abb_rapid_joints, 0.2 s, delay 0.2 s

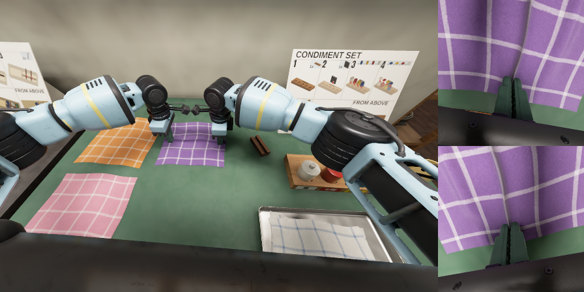R joints 111 1 -88 63 81 -87 -29, 574 27 14, 1 -1 -100, 100 1 1, 2. L joints 109 38 -85 87 82 -88 -41, 571 226 14, -1 0 -100, -100 -1 1, 2. Torso joints 362. Base. Head 4 52. Camera 204 5 456, 61 4 -79, 7 -100 0
T_ROB_R: MoveAbsJ [111.2,1.0,-88.4,62.5,80.9,-87.3,-29.0], vmax, fine, tool0;
T_ROB_R: g_MoveTo 2.2;
T_ROB_L: MoveAbsJ [109.0,38.2,-85.2,86.6,81.6,-87.6,-41.3], vmax, fine, tool0;
T_ROB_L: g_MoveTo 2.3;
Set_torso [361.9];
Set_base [0.0,0.0,0.0];
Set_head [4.0,52.1];

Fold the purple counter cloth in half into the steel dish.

T_ROB_R: MoveAbsJ [113.2,1.4,-86.8,63.6,82.0,-89.7,-28.7], vmax, fine, tool0;
T_ROB_R: g_MoveTo 3.1;
T_ROB_L: MoveAbsJ [111.0,38.6,-83.8,87.4,82.9,-90.3,-41.1], vmax, fine, tool0;
T_ROB_L: g_MoveTo 2.7;
Set_base [-0.2,-0.1,0.0];
